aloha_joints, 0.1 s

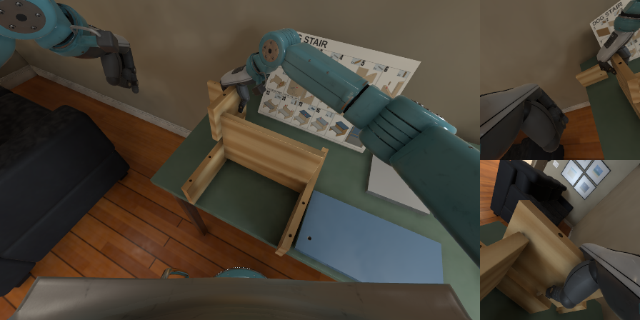R joints 77 8 -65 60 72 -61 -17, 603 27 965, 1 3 -100, 50 87 3, 11, tips 17 23 124, 21 49 125, 5 50 124. L joints 78 53 -51 120 59 -97 55, 496 239 1103, 0 0 -100, -100 0 0, 0, tips 21 -44 80, 18 -48 125, 6 -43 74. Torso joints 323. Base. Camera 134 1 1367, 56 1 -83, 2 -100 0
[1.355, 0.920, -0.892, 2.101, 1.026, -1.685, 0.954, 0.00, 0.021, -0.044, 0.080, 0.018, -0.048, 0.125, 0.006, -0.043, 0.074, 1.336, 0.139, -1.127, 1.047, 1.259, -1.062, -0.291, 0.12, 0.017, 0.023, 0.124, 0.021, 0.049, 0.125, 0.005, 0.050, 0.124, 0.323, 0.000, 0.000, 0.000]

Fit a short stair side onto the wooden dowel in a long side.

[1.355, 0.920, -0.892, 2.102, 1.026, -1.686, 0.954, 0.00, 0.022, -0.045, 0.080, 0.018, -0.048, 0.125, 0.007, -0.043, 0.074, 1.335, 0.140, -1.127, 1.052, 1.259, -1.063, -0.287, 0.00, 0.020, 0.067, 0.104, 0.017, 0.017, 0.105, 0.005, 0.035, 0.115, 0.323, 0.000, 0.000, 0.000]
